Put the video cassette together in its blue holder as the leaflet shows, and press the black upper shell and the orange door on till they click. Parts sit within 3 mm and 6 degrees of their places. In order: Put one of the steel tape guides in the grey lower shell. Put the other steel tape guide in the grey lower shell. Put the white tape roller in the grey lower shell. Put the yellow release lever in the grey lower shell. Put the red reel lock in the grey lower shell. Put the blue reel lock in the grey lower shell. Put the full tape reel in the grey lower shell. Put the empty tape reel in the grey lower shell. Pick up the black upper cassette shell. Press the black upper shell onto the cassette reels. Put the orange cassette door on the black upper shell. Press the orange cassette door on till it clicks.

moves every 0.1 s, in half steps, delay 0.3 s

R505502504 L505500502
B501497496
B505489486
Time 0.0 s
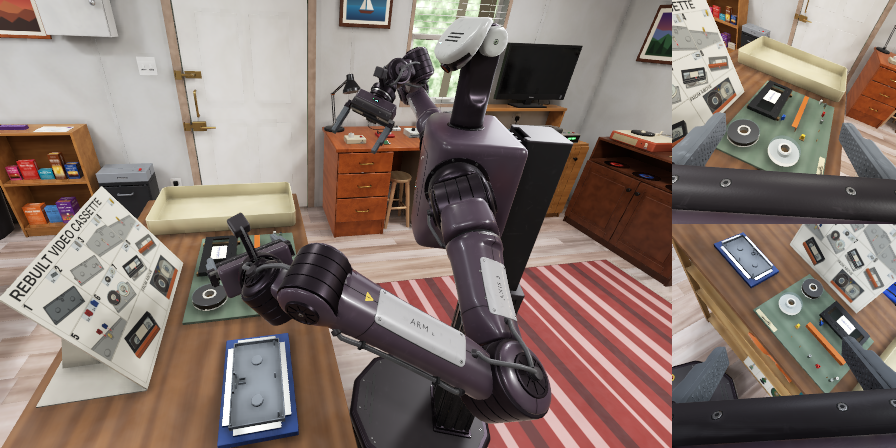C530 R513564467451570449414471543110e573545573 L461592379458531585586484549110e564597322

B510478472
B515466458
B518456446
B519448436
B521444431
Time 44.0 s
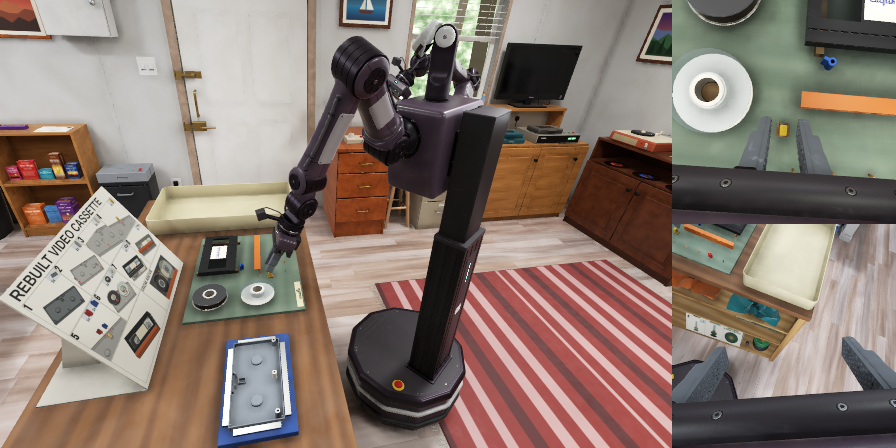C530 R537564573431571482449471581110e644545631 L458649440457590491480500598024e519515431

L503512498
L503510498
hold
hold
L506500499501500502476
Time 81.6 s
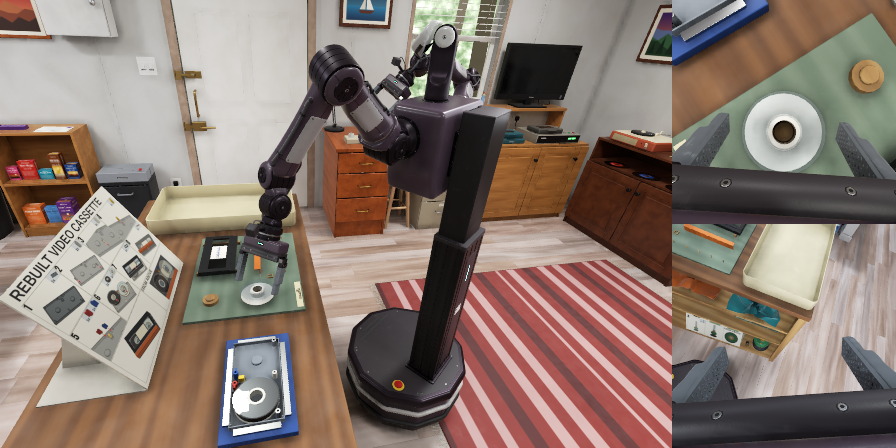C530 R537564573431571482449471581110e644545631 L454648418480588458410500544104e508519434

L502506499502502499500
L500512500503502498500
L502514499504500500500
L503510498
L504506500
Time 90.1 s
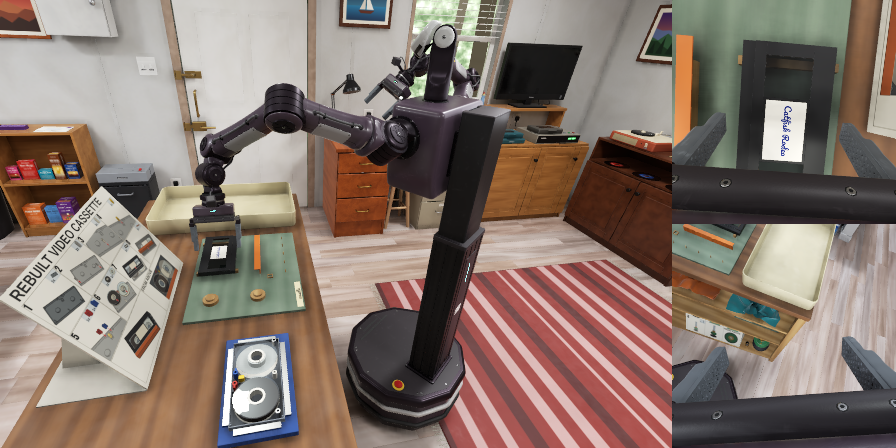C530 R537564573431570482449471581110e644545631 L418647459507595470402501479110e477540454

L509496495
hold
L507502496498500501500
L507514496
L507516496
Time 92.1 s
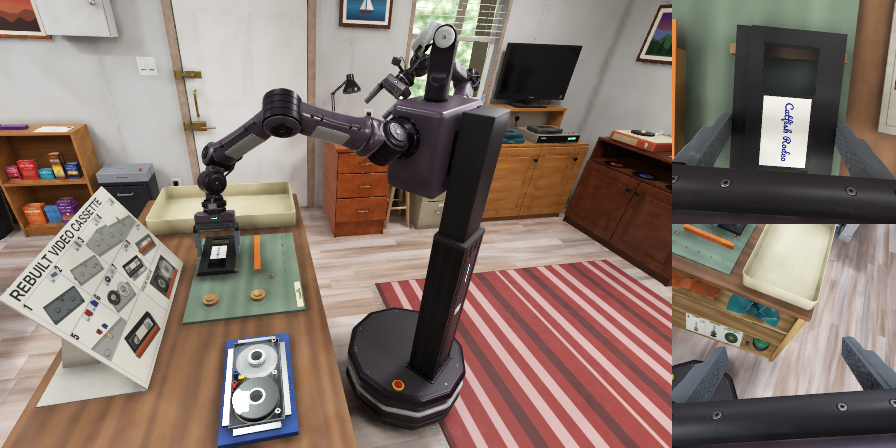C530 R537564573431570482449471581110e644545631 L417652459506596471402500480098e476543454

L543452425
L551464412498500501500e525486467
L554474403e526480476
L554478403e525484479
L555484405
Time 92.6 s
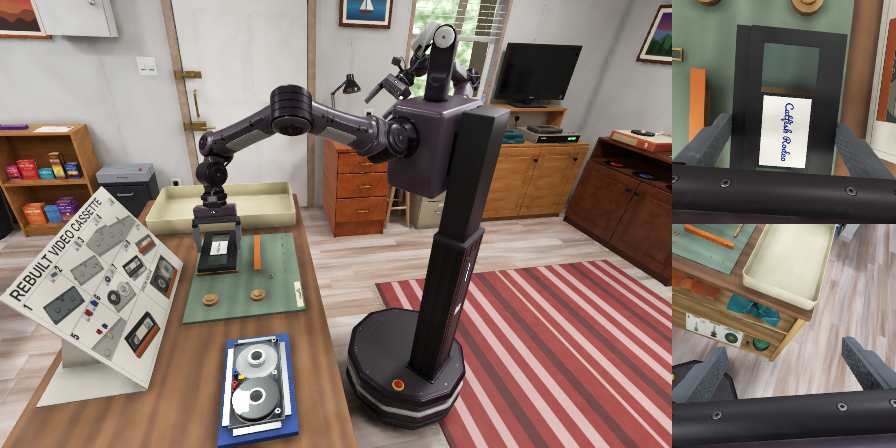C530 R537564573431570482449471581110e644545631 L423642448506596472402500480098e483539444

L554488403
L554494403
L553496406
L551498407
L550498405
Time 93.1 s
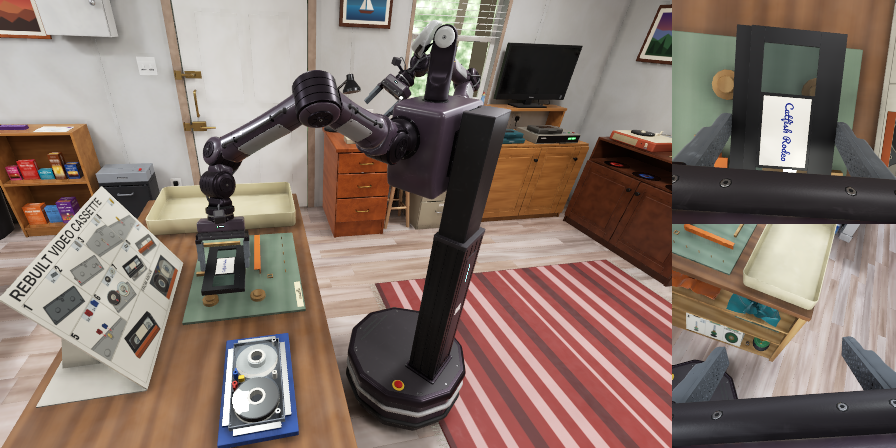C530 R537564573431571482449471581110e644545631 L435638422506596471402500479098e498531432

L550498405
L551500407
L549502408
L550502405
L551504407
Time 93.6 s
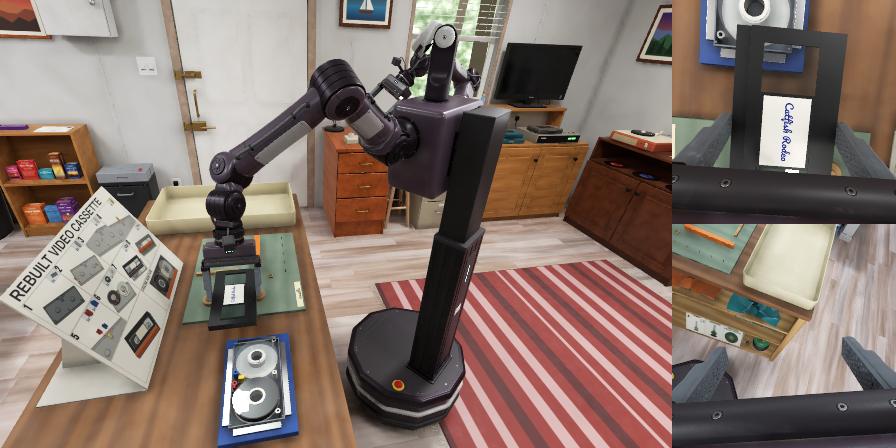C530 R537564573431571482449471581110e644545631 L448638395506596471402500479098e508525428

L549506408
L546510415
L542514424
L535516439
L527520455
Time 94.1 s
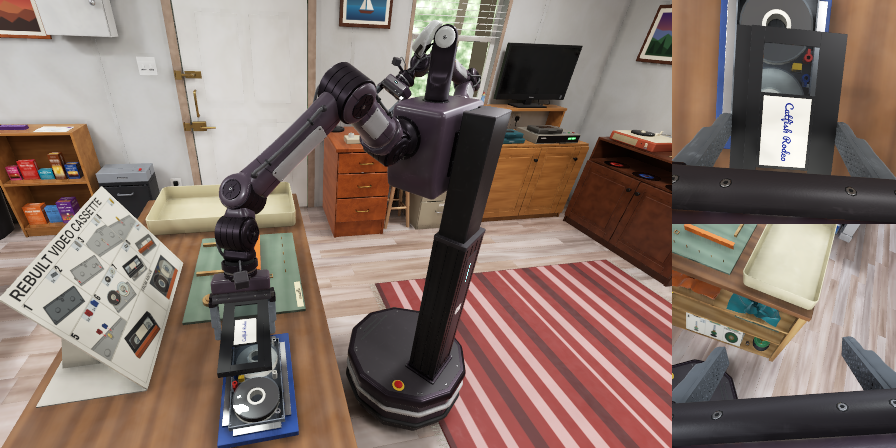C530 R538564573431571482449471581110e644545631 L460640369506596471402500479098e513526425

L520522470
L511522487
L505514497
L504508500500500500500
hold
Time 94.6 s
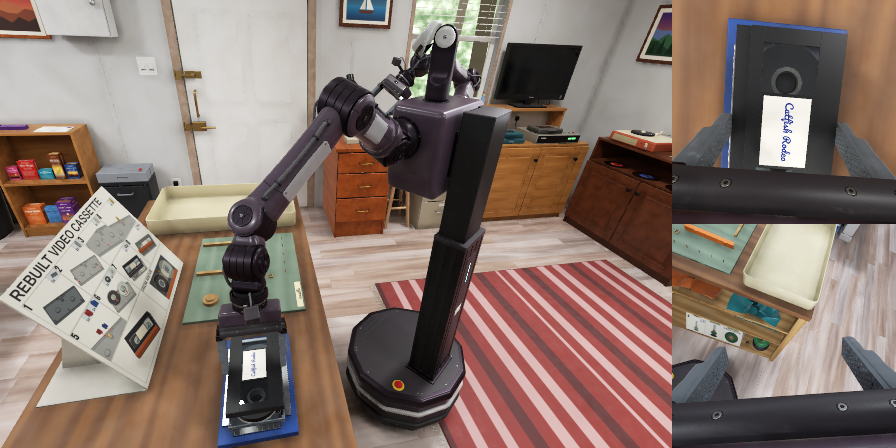C530 R538564572431571482449471581110e644545631 L467646356506596471402500479098e512532421

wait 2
L505500502
L505502502
L504508500500502500500
L503512501
L503510501
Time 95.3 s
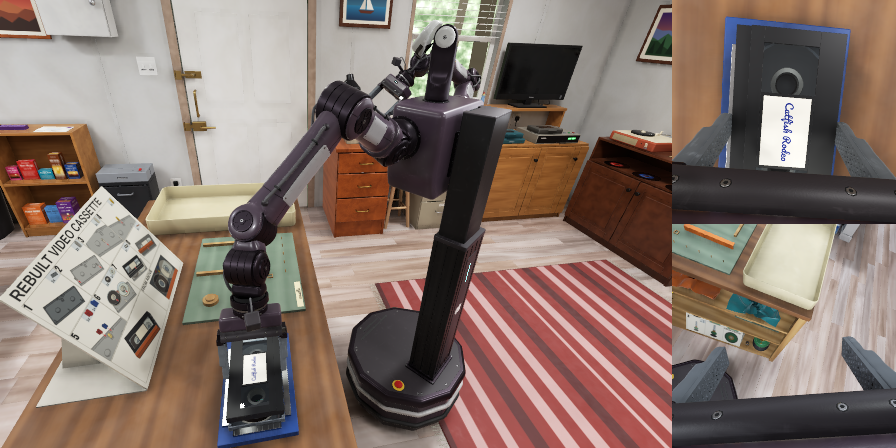C530 R537564573431571482449471581110e644545631 L467647356506596471402500479098e512533421

L504508500
L504506500
L504506500
L504504500
L504506503
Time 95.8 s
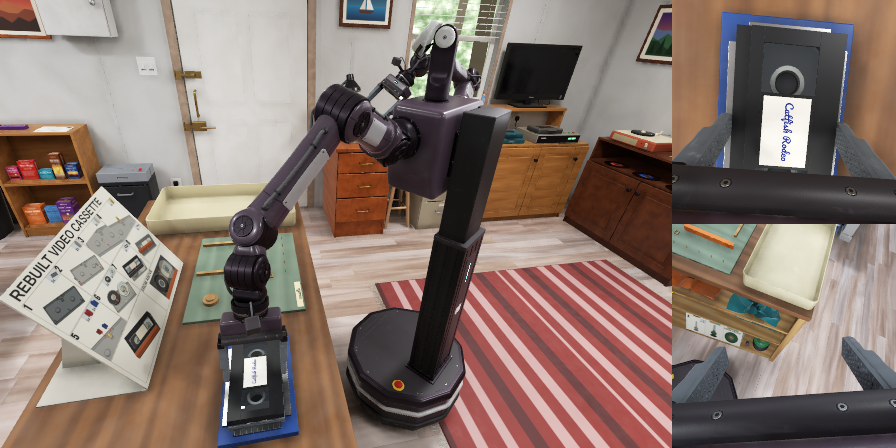C530 R537564573431571482449471581110e644545631 L467650356506596471402500480098e511535420

hold
hold
L503512501
L503518501
L503522501
L504526503
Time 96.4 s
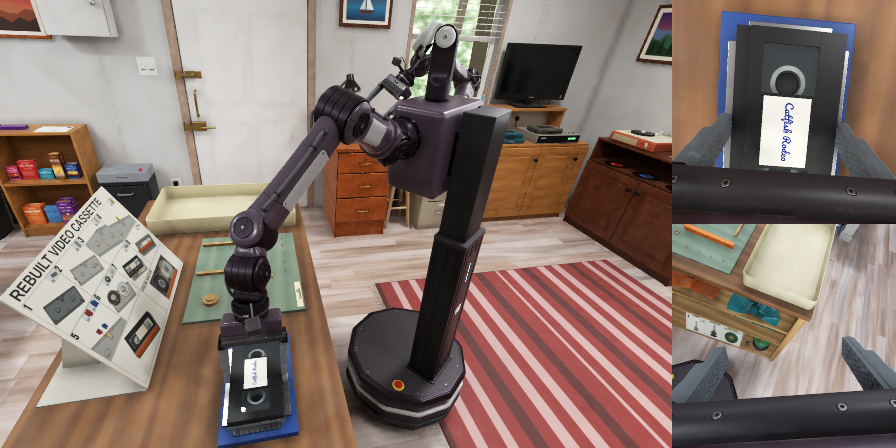C530 R538564573431571482449471581110e644545631 L467651356506596471402500480098e511535420

L504530503
L504530503
hold
L504530503503500501500
L504522503
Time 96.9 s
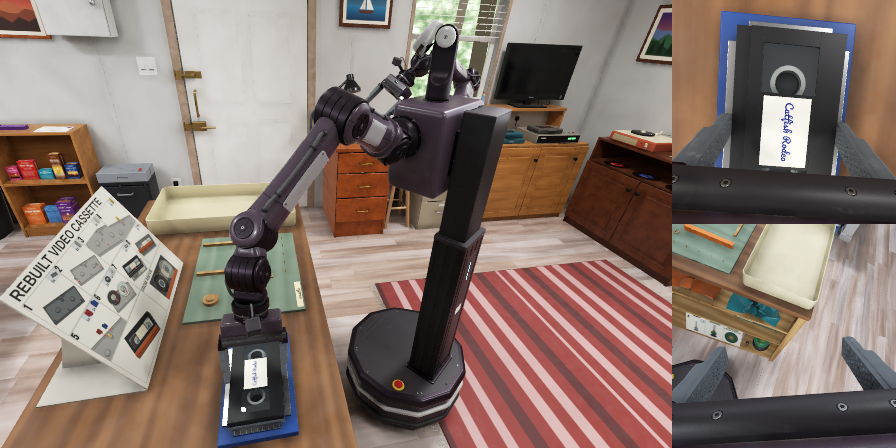C530 R538564573431570482449471581110e643544631 L467651356506595470402500480098e510536420

L504512503
L504504503
L504496503
hold
hold
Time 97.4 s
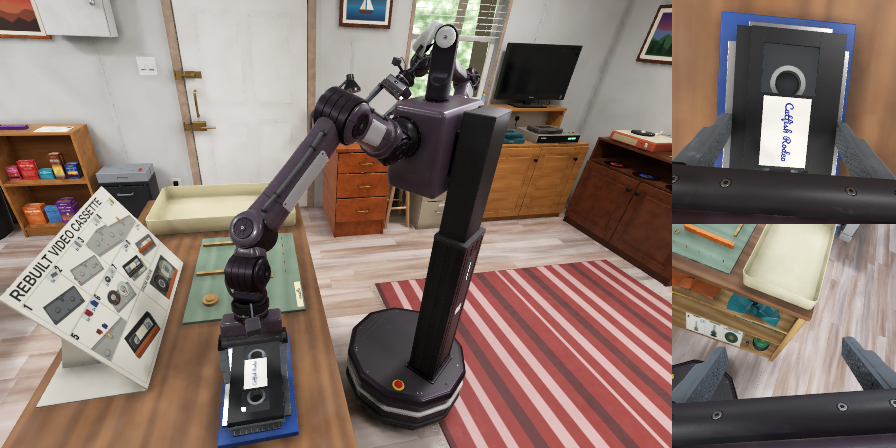C530 R537564573431571482449471581110e643544631 L467651355506595470402500480098e510536420

hold
hold
hold
L504496500
L504498500
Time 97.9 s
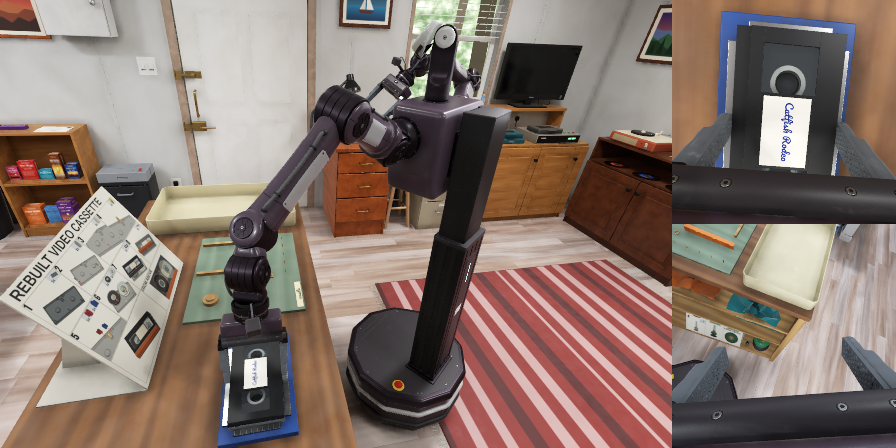C530 R537564572431571482449471581110e644545631 L467651356506596471402500480098e511535420

L504502500
L504504500500500500512
L503504501
hold
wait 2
L504500500
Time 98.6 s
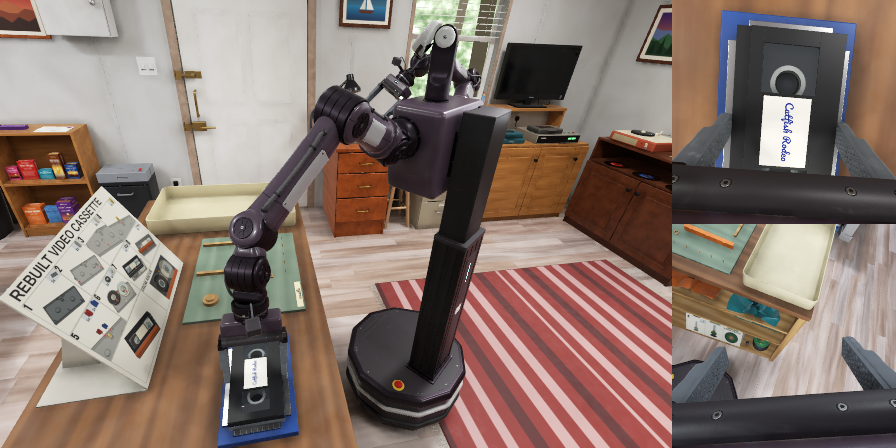C530 R538564573431571482449471581110e644545631 L467651356506595471402500479098e511535420

L505490502
L503472505
L499460523497500499500
L494458551
L487462576496500500460
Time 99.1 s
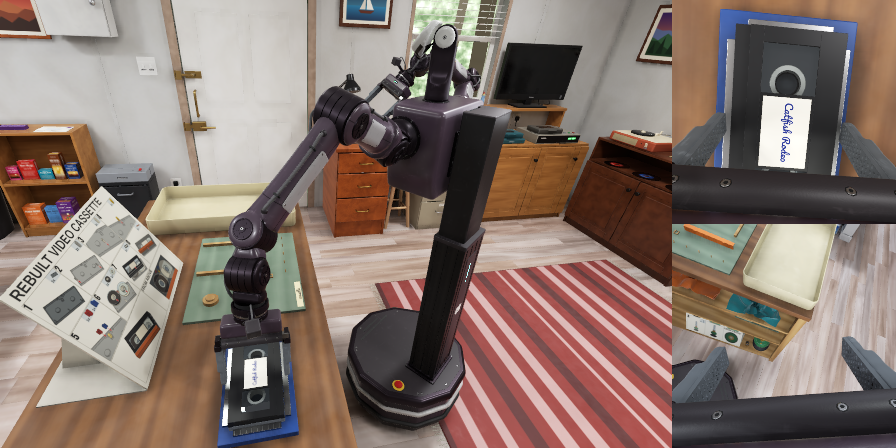C530 R537564572431571482449471581110e644545631 L467651356506596472402500479110e511535420

L485472591496500500460
L483482597496502497460
L481488598496502497500
L482492599497500499500
L482494599497500499460
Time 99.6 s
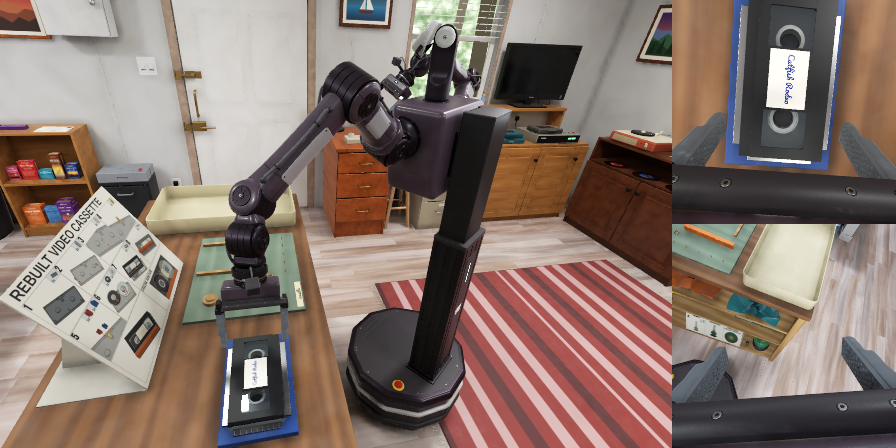C530 R538564573431571482449471581110e644545631 L464641371506595469402499479110e515524425

L482496599497500499460
L482498599497500499465
L481500600496500497500
L481502600495500498500
L482502599e429542512
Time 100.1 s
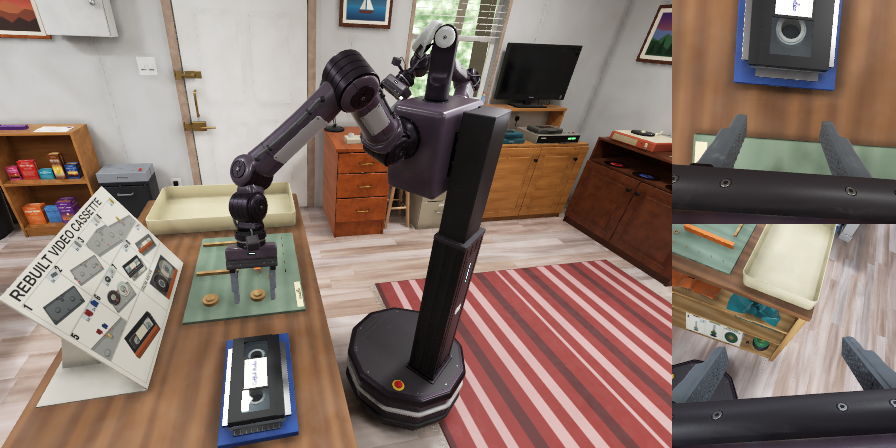C530 R537564573431571482449471581110e644545631 L458638399507594465402500480070e514521428

L484502598497500499500e426546516
L482502599497500499500e421546526
L482504599496500500500e415532552
L484506598496502500500e413522569
L484510598497502499500e415520582
